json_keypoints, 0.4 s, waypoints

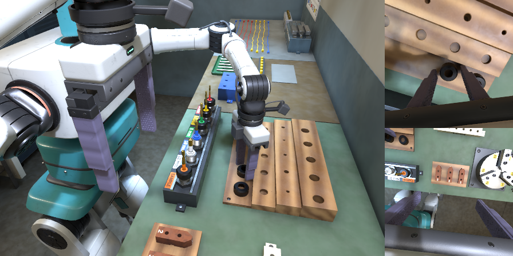R 307 -256 328, 0 0 -100, 0 -100 0, 128. L 470 64 33, 0 0 -100, 50 -87 0, 55. Base. Camera 479 -535 581, -22 79 -57, 97 25 -2
{"right": {"points": [306.5, -256.4, 447.6, 306.6, -182.1, 327.8, 306.5, -330.1, 327.4]}, "left": {"points": [470.0, 63.6, 153.2, 488.8, 31.3, 33.2, 451.3, 95.8, 33.1]}, "base": [0.0, 0.0, 0.000]}

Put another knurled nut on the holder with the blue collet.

{"left": {"points": [469.5, 64.3, 153.3, 482.8, 41.5, 33.3, 456.4, 87.0, 33.3]}}
